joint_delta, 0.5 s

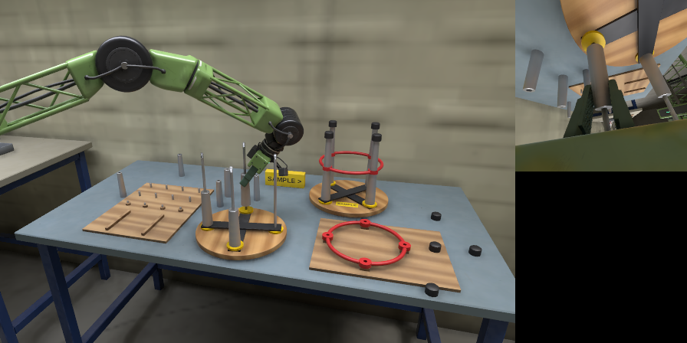R joints 0 67 54 19 89 -151, 1018 78 119, -47 33 -82, -57 -82 0, 25. Torso joints 655. Base. Camera 739 -944 584, 28 88 -37, 95 -31 -2

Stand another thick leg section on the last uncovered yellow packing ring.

R500509501500489497475 B500500500
